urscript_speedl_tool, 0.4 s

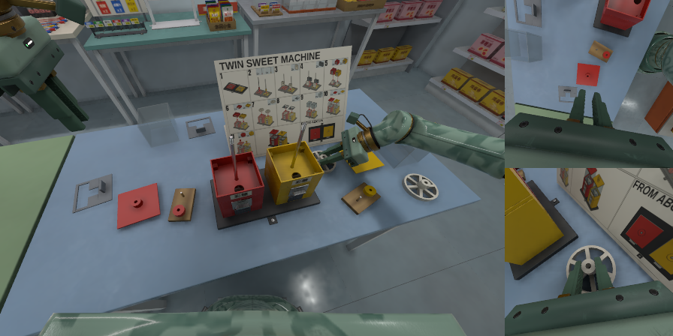R 236 470 383, -66 74 13, 20 0 98, 22. L -290 196 242, 0 100 -1, 27 -1 -96, 14. Base. Head 0 54. Camera 497, 0 81 59, 100 0 0

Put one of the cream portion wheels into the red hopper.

speedl(in_tool([0.110, 0.000, -0.122, 0.00, 0.00, 0.00]), a=5) # right
rq_move(252) # right
speedl(in_tool([0.000, 0.000, 0.000, 0.00, 0.00, 0.00]), a=5) # left
rq_move(222) # left
set_base([0.000, 0.000, 0.000])
set_head([0.00, 0.00])
